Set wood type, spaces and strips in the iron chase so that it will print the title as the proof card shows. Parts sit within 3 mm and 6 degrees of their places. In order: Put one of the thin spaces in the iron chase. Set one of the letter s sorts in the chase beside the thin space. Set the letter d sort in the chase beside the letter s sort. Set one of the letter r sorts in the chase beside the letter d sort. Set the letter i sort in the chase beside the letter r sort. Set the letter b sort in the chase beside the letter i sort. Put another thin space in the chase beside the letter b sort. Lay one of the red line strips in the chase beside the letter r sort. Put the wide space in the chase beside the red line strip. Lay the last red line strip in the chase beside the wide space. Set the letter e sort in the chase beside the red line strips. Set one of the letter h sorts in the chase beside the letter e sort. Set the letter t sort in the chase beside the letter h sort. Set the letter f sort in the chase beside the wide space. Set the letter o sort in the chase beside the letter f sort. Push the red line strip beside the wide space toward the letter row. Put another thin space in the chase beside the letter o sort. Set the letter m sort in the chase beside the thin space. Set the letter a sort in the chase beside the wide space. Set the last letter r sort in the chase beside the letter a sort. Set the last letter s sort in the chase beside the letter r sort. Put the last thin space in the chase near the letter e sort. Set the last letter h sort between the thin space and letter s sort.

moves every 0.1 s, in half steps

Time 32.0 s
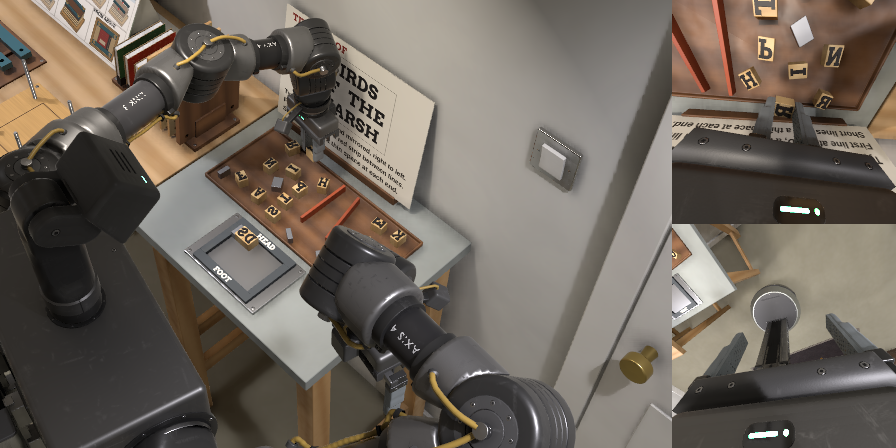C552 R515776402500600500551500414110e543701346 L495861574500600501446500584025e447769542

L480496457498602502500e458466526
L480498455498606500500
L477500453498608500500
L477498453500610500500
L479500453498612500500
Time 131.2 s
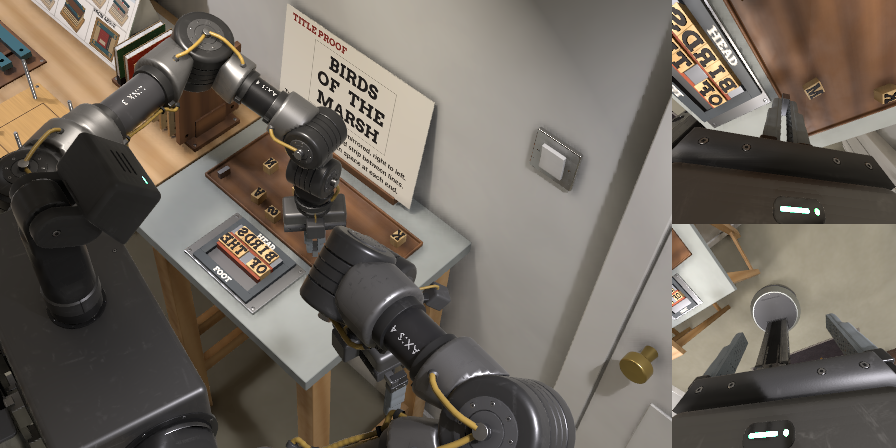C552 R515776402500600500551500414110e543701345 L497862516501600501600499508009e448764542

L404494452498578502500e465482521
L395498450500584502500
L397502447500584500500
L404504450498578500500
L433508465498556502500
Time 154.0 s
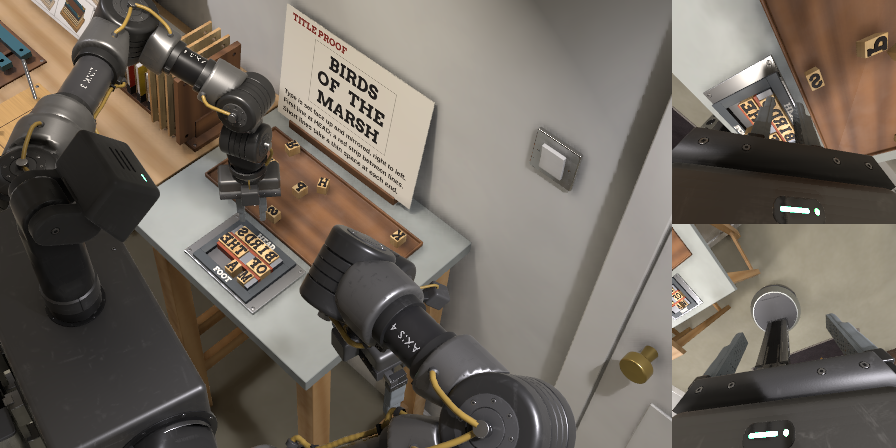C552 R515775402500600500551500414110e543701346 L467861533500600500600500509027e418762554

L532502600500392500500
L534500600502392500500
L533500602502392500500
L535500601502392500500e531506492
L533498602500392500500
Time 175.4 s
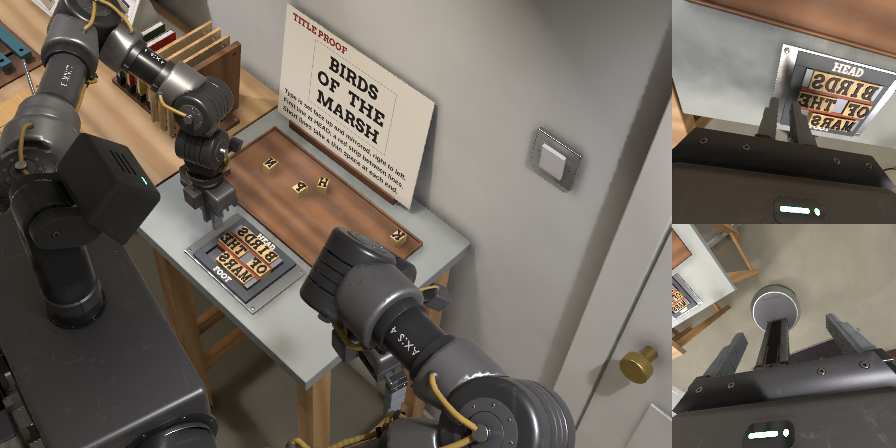C552 R515776402500600500551500414110e543701345 L448862534500600500568500427017e402761555

L504498635500504500500
L506500635500504500500
L505500631500504500500
L506502623
L504506591502502500500
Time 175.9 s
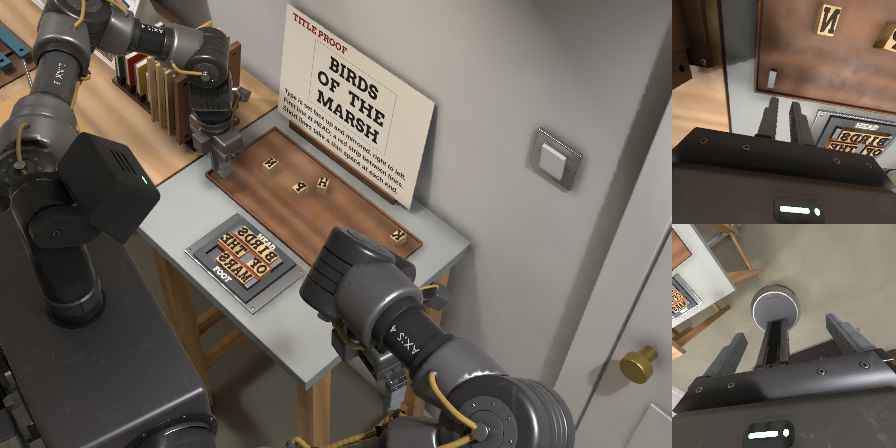C552 R515776402500600500551500414110e543701345 L450862565500600499566499425017e398760555

L502512557502502500500
L500512524
hold
L500502500
hold
hold
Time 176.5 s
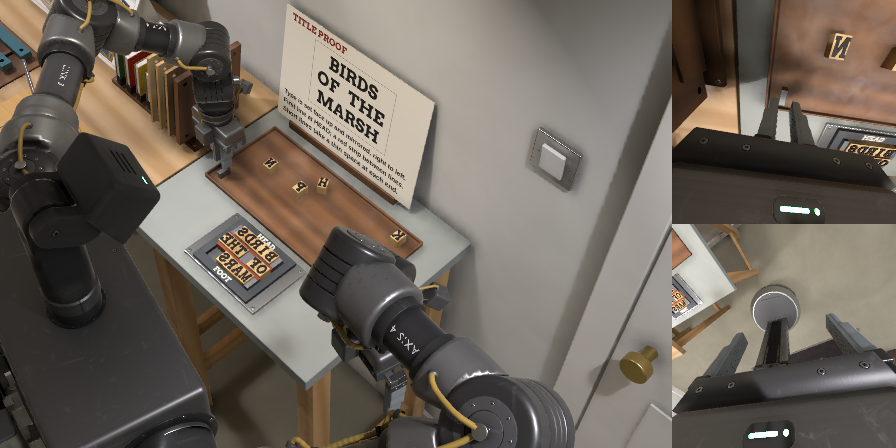C552 R515776402500600500551500414110e543701345 L450864571500600500566500425017e400761555

L500510500
L500520500500502502500
L500530500e518506499
L500534502e518508499
L500528500e510510498
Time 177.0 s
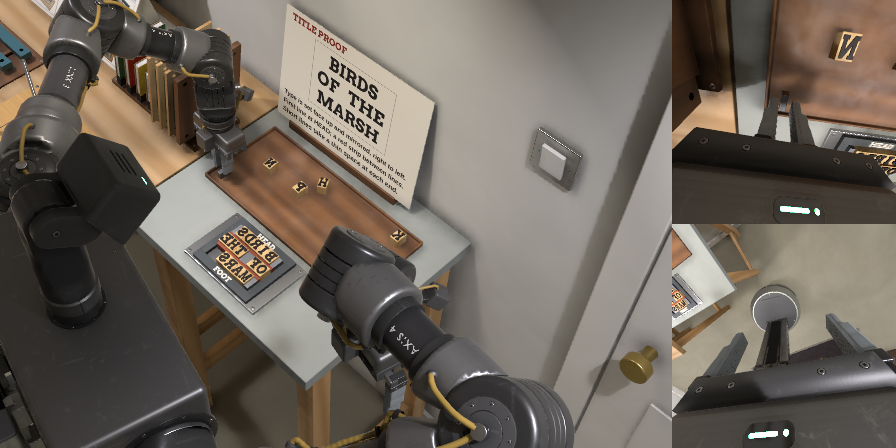C552 R515776402500600500551500414110e543701345 L450869571500600500565500424017e403763555

L500516500
hold
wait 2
L500500500500500500483
hold
hold
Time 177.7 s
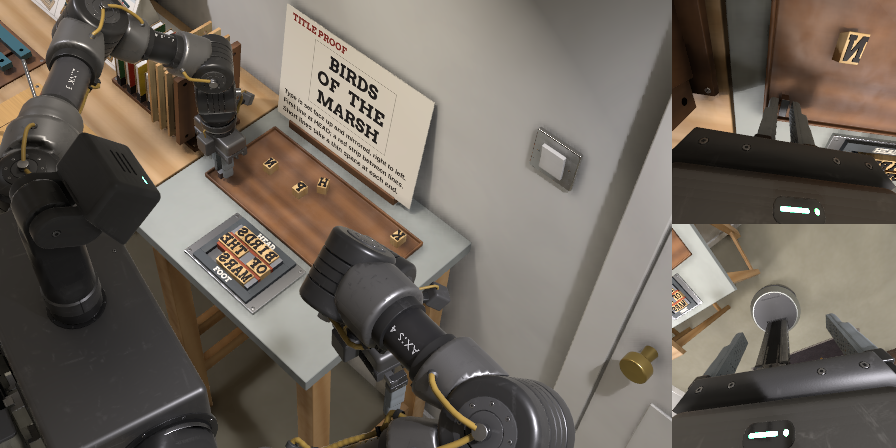C552 R515776402500600500551500414110e543701345 L450871571500600500565500424017e404764555

hold
hold
hold
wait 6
L500496498
L500490498
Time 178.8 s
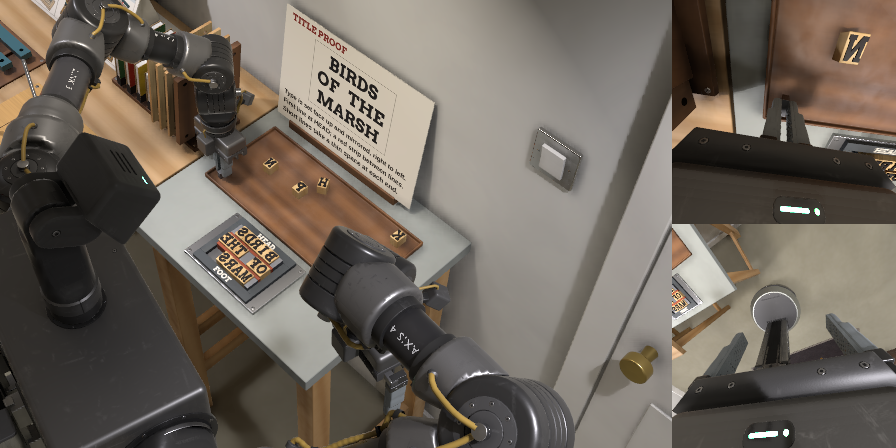C552 R515776402500600500551500414110e543701345 L450871571499600500565500424009e404764555

L500476500
L500464500
L501456492
L500458478
L496470446500498500500
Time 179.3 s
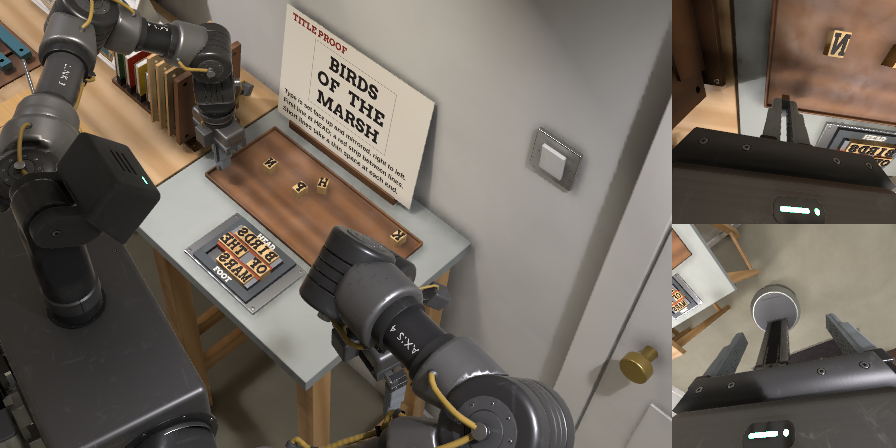C552 R515776402500600500551500414110e543701345 L450863569500600500565500424009e401760555

L497484413500496500500
L498494389500496500500
L496498377498496500500
Re500500500 L496500375498496500500e514502499
L496500375498496500500e529500501
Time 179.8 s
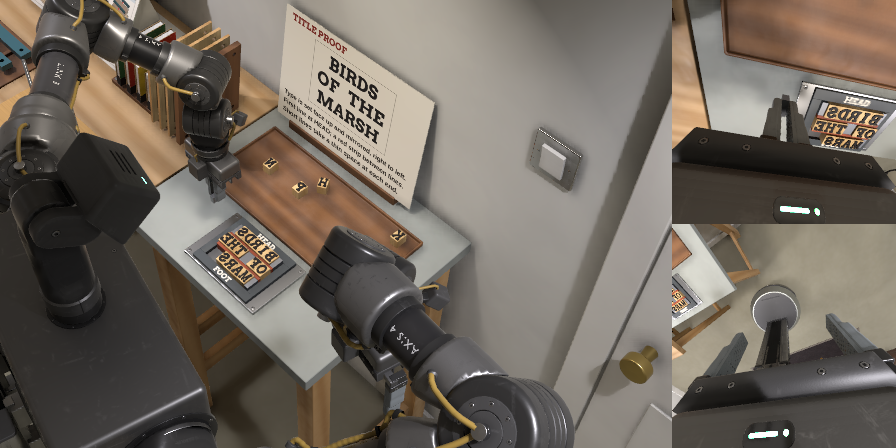C552 R515776402500600500551500414110e543701345 L449861546500600501567500426009e398760555

L496502379498496500500
L496504389
L498508419498498500500
L498512454
L498512480
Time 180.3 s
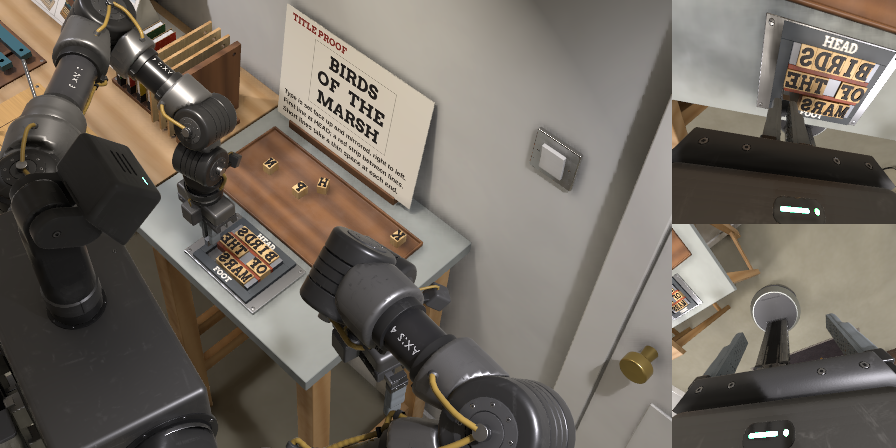C552 R515776402500600500551500414110e543701345 L448862520500600500569500428009e408762555

L499506494500500500500
L500502500
hold
hold
hold
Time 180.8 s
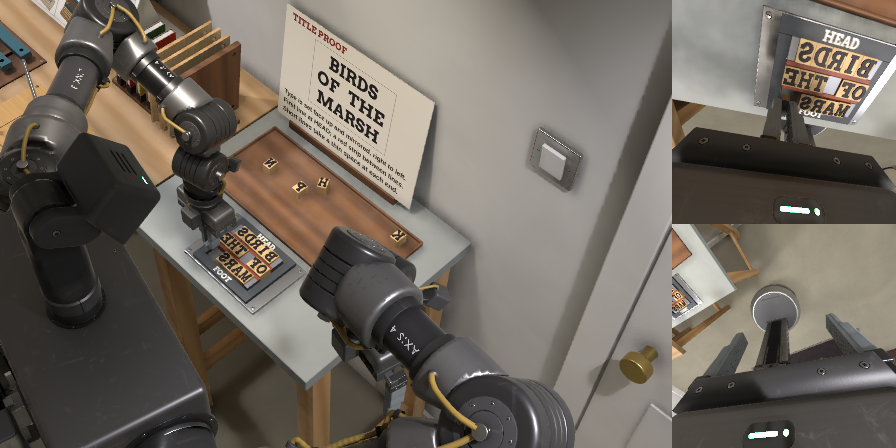C552 R515776402500600500551500414110e543701345 L448863520500600500569500428009e409763555

hold
L500502500
L500506502
L500512500
L500512500
L500512500
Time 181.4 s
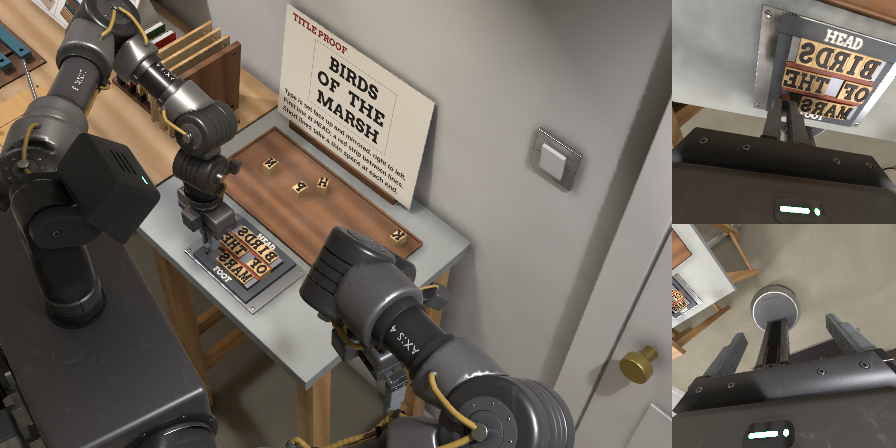C552 R515776402500600500551500414110e543701345 L448865520500600500569500428009e409764555

L500512502
L502510502
L505506505
L505504505
L502506502
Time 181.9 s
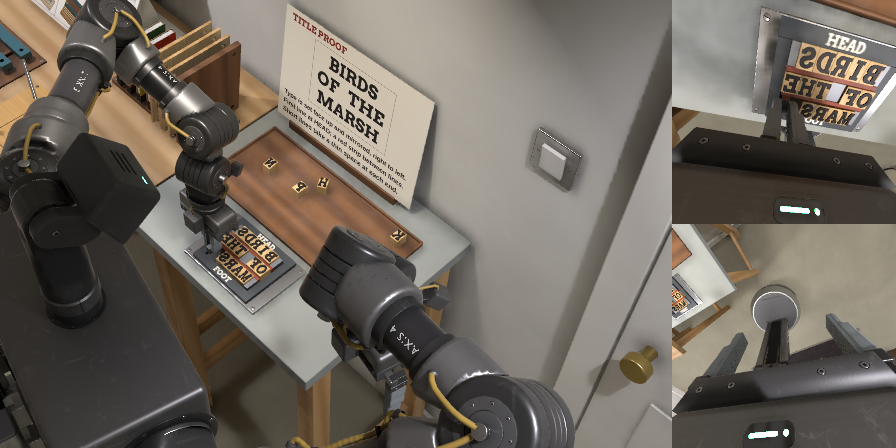C552 R515776402500600500551500414110e543701345 L448867520500600500569500428009e410766555

L502508502
L500512502
L500512500
L500512500
L500508500
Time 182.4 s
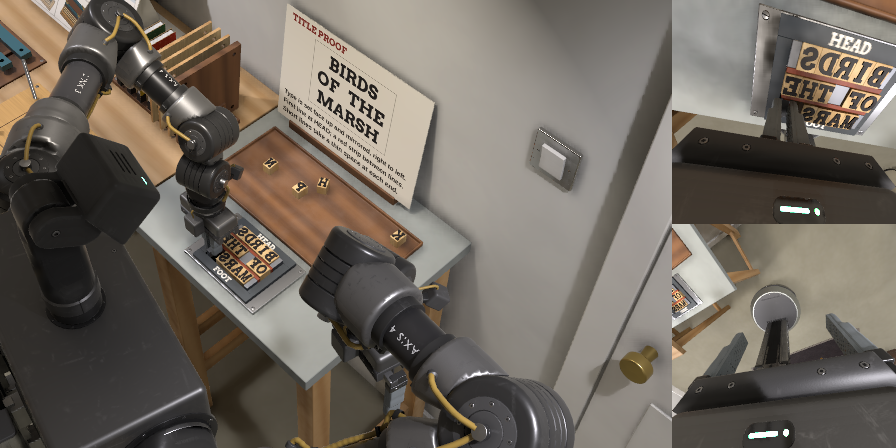C552 R515776402500600500551500414110e543701345 L448870520500600500569500428009e410767554

L496506503
L495502505
hold
hold
hold
L498500502500500500510
